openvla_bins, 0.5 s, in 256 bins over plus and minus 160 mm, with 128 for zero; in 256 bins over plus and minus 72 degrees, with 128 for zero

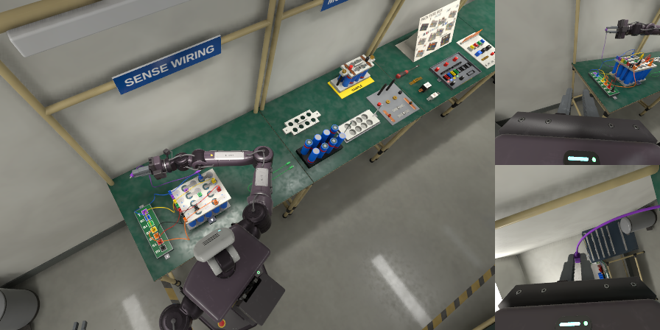R -491 37 1304, -96 25 -12, 5 59 81, 11. L -611 586 1081, -14 -71 70, 99 -8 11, 19. Base. Camera 1560, 7 -42 -91

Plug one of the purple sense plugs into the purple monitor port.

128 151 151 194 109 114 1 128 128 128 128 128 128 44 128 128 128
